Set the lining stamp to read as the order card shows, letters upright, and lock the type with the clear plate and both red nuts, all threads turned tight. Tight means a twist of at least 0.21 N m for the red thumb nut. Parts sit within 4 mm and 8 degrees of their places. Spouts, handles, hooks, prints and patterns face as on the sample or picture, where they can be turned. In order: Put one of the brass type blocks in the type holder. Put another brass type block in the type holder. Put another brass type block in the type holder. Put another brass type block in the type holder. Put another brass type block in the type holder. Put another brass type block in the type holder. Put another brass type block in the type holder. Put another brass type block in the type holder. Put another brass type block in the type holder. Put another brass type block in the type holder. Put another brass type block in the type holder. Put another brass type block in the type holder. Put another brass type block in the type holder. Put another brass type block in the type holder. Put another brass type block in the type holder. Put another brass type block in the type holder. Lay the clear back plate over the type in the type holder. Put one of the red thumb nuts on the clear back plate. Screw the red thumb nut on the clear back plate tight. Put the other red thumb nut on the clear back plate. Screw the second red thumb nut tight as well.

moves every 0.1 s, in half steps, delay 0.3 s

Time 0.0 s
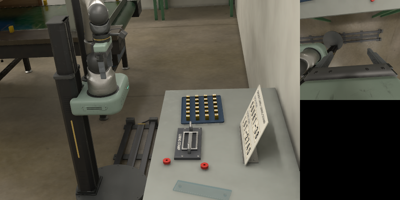C527 R444661636500600500488500401110e423591724

hold
B500497500
B500489500
B500477500
B500466500
B500457501
B500449501
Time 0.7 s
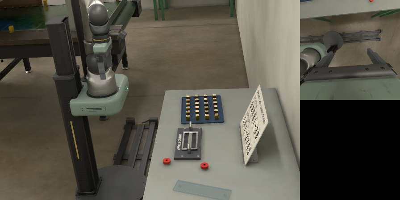C527 R444661633500600500488500401110e423591722

B500443500
B499439500
B499436501
B500436501
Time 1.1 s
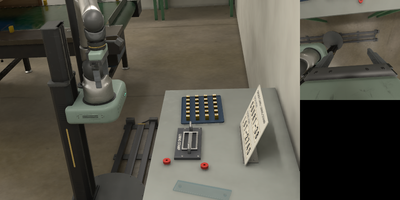C527 R442661613500600500488500401110e421591703

B500438500
B500442500
B500447501
B500454501
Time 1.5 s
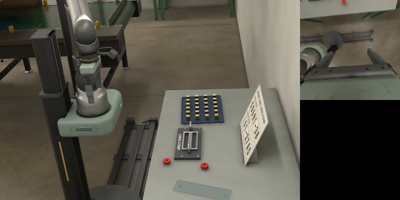C527 R438661584500600500488500401110e417591675

B499463500
B499474500
B500484500
hold
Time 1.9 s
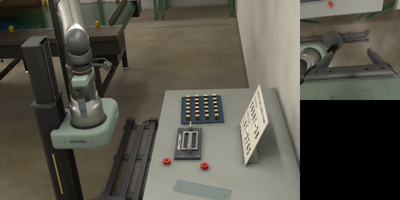C527 R435661562500600500488500401110e414591651

hold
hold
hold
hold
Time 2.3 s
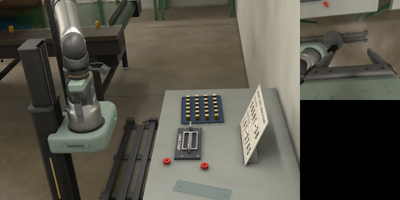C527 R434661556500600500488500401110e413591643

hold
R511502512500500500460
R525506526500502500460
R543512548500510500460
R558516564500516500460
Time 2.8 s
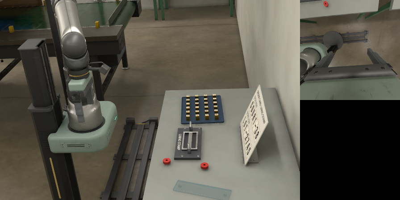C527 R435661556500600500488500401110e413591644

R566516572500524500468
R569518575500530500500
R569520575500530500500
R570518577501532499500
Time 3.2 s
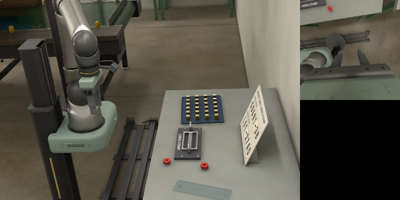C527 R444664566500600500481500402033e413591650

R569518575501532499500
R569518575500532500500
R569518575500532500500
R567520577501532499500e507502513
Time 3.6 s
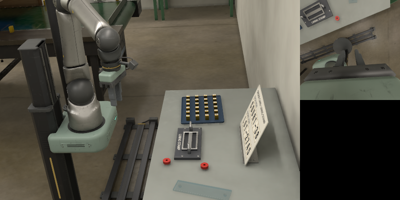C527 R459668583500600500459500409030e412591658

R569518575501532499500
R569518575501532499500
R569518575501532499500
R569518575500532500500
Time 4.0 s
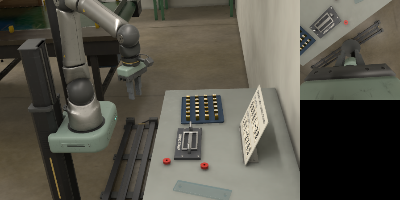C527 R474672600500600500438500422030e412592662

R569518575500532500500
R569520575501532499500
R569520575501534499500
R569520575500534500500
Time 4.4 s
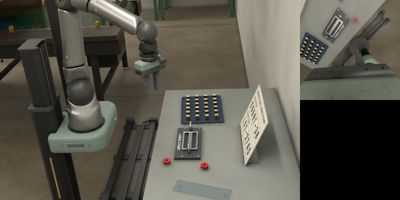C527 R490676617499600500420499439030e414591659

R570520574500532497500
R570522574500532497500
R567524574500532500500e572522437
R567528574500532500500
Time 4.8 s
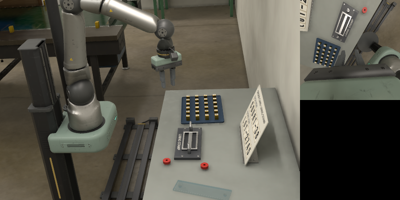C527 R505680634499600500408499461030e422592648

R566530572501534499500
R565534574501532499500
R563542570501528499500
R559546565500522500500
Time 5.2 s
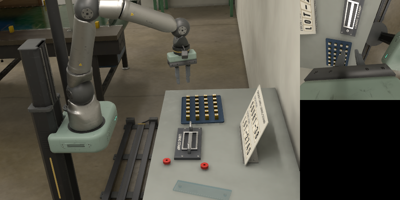C527 R521686651499600499401499485030e438596635

R548540554499514499500
R536530538500506497500e547528505
R521518522
R511510512
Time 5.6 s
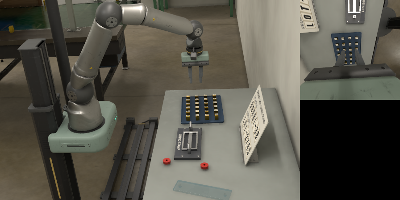C527 R533694665499600500400499504030e457605635

hold
hold
hold
hold
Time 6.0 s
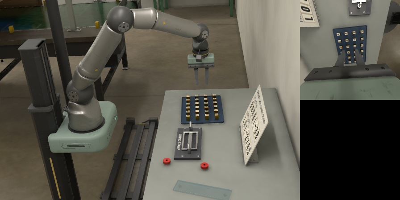C527 R540700673500600500400500509030e464609636

hold
R505512511
R508528526
R514550544
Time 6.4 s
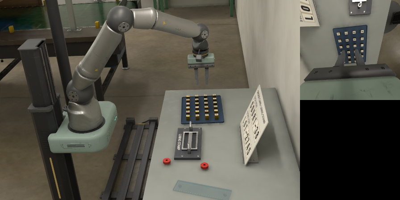C527 R540700673500600500400500509030e464609636

R517568558
R518584560e560546526
R516588551500498500500e557550523
R510578534e543542520
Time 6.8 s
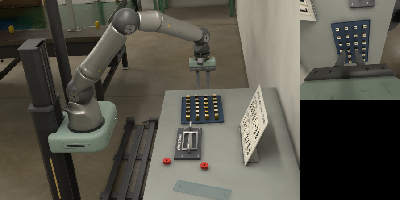C527 R543708680500600500400500509030e469612638

R505562517e528530512
R501538504
R501520501
R500508500
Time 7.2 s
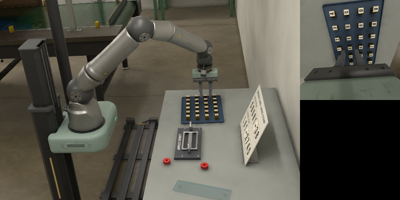C527 R546726690500600500400500508030e481622643

hold
hold
hold
hold
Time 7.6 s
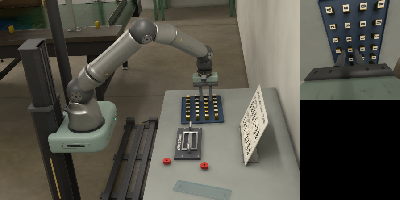C527 R546730690500600500400500508030e483625644

R499512501
R500526503
R501524501
R500516500
hold
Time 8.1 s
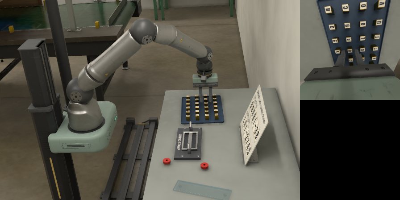C527 R546732690500600500400500508030e484625644

hold
R500500500500500500470
hold
hold
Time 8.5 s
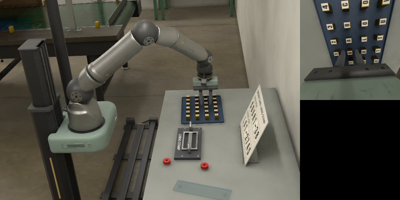C527 R546735690500600500400500508030e485627645

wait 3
R500482500
R499462496
R495442480
R490436457e464464468
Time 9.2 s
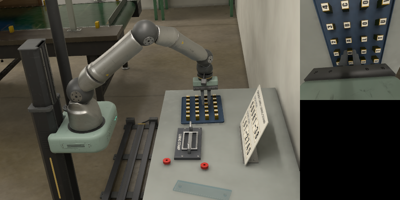C527 R546735690500600500400500508015e485627645

R481454427e460466452
R477480403500502500500e459470448
R474494395
R474498395499502501500
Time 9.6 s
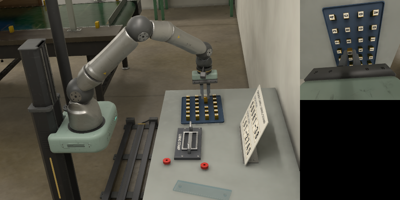C527 R544724686500600500400500508015e479621641

R474500395500502503500
R476500393501502501500e462488451
R475500392500502500500e460490452
R473500393499502501500e463490458
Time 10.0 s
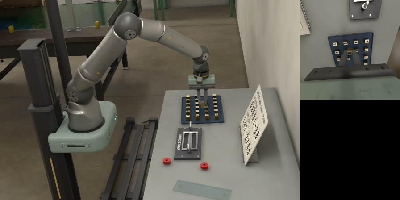C527 R539721663500600500400500509015e470614631

R474500395e464492459
R474500395500502500500e466494461
R474502395e466498461
R476504396500502500500e470502462
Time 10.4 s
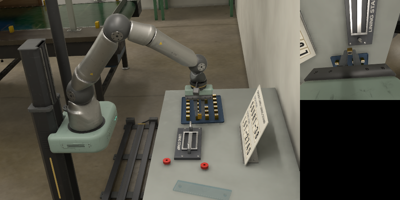C527 R533721639499600500401499511015e461612620

R480508412e478506468
R485512435e487508474
R490514463e496506484
R496512484e502504493
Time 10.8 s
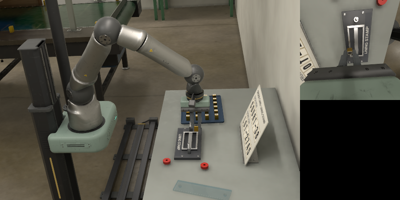C527 R527722615500600501401500512015e453611611

R500508497e503504497
Re500502500
hold
hold
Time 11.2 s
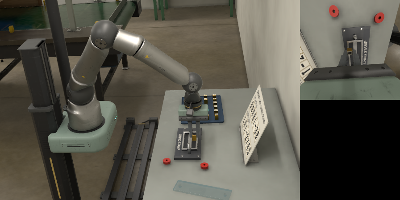C527 R525724606499600500401499512015e452613607

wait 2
R493508493
R488516487500502500500
R492520491
R499522499
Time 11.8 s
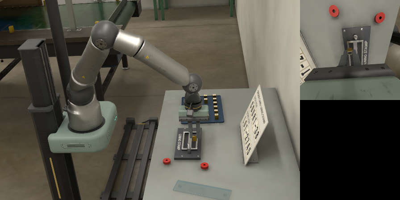C527 R525725606500600500401499512015e452613607

R500522500
R499522499
R499520499
R500516500
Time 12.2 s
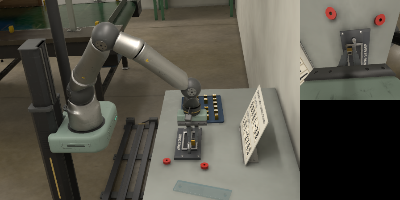C527 R524729604500600500401499513015e453614606

R500508500
hold
hold
R500500500
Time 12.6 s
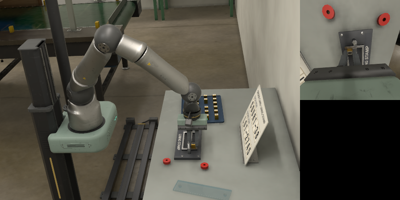C527 R523733604500600500401500513015e455616605

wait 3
R500500500500500500510
R500500500500500500505
hold
hold
R500496500
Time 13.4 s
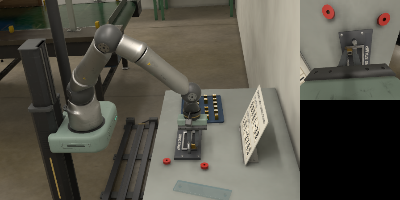C527 R524733604500600500401500513016e455616605

R500484500
R503474509
R513474531
R525480556500498500510
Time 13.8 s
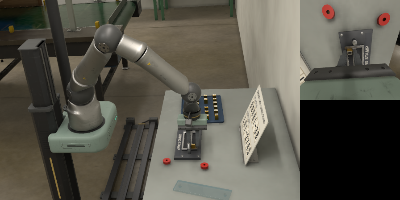C527 R523733604500600500401499513020e455616605

R538486577
R543492592500498500500e537506531
R546498597500498500500e543512531
R546500597500498500500e546514537
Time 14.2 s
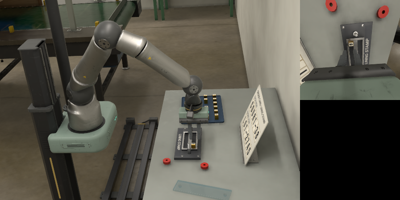C527 R526728611500600500401500512025e455614609

R546502597500498500500e546516539
R544502596500498500500e546518539
R544500596e544520541
R546500597500496500500e546524542
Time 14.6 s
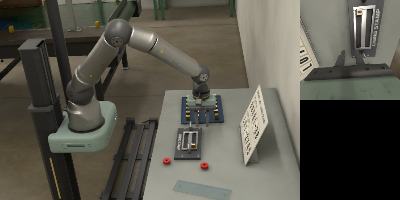C527 R536727632499600500401499511030e464616617

R544502596e546528545
R541506590e543528545
R533510573500498497500e536526538
R524514549
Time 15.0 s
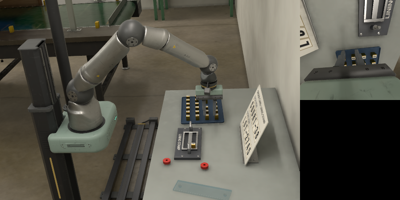C527 R546727654499600500400499509030e475621627

R512514524
R504510507
R501504501
R500502500
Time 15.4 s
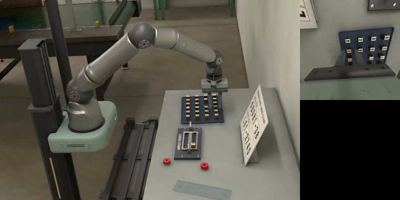C527 R554729670500600500400500508030e483626635

hold
hold
hold
R500512500
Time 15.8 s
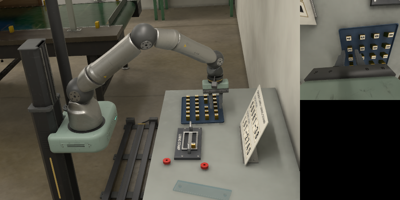C527 R555730671500600500400500508030e484627636

R500526500
R500526500
R500516500
hold
hold
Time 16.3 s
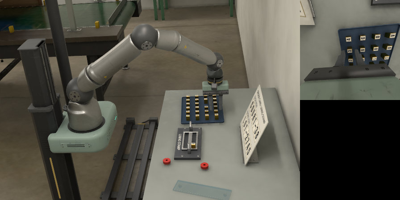C527 R555733671500600500400500508030e485629636

R500500500500500500470
hold
hold
hold
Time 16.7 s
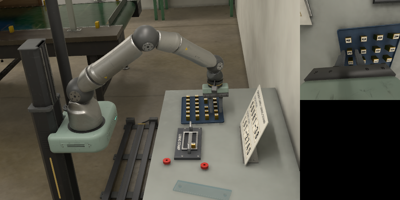C527 R555735671500600500400500508030e486629636

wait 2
R500484500
R497468497
R488452476500502500500
R477448453e461464468
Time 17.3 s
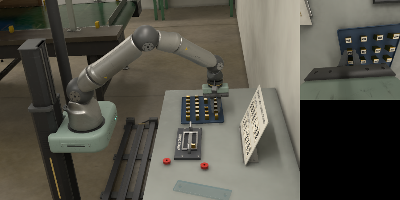C527 R555735671500600500400500508015e486629636

R468458431
R460478417500502500500
R456490410
R456496407500502503500e454478458
